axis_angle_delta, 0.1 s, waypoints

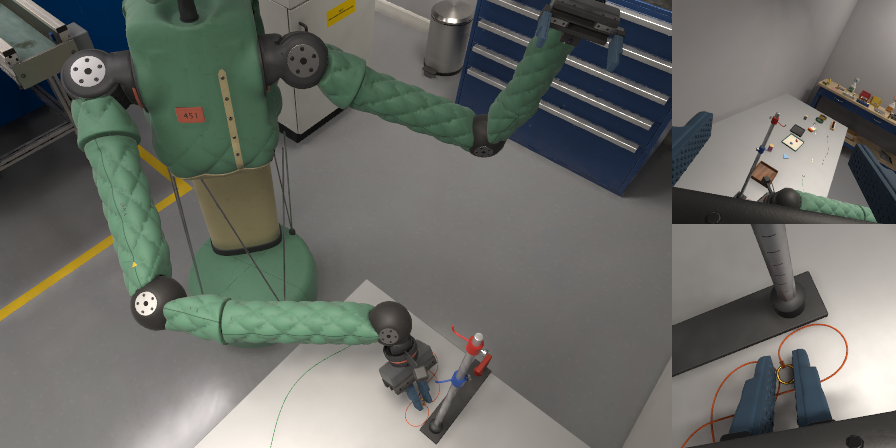R 851 360 836, 52 26 -81, 44 -90 0, 15. L 537 652 1438, 85 -52 -7, -50 -85 17, 110. Camera 1182 109 1925, -61 12 -79, 21 98 -1

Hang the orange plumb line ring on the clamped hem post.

right position: -1.0 0.2 3.0; rotation: -0.14 -0.99 0.01 0.8; gripper: 1.3
left position: 0.0 0.0 0.0; rotation: 0.67 -0.74 0.07 0.1
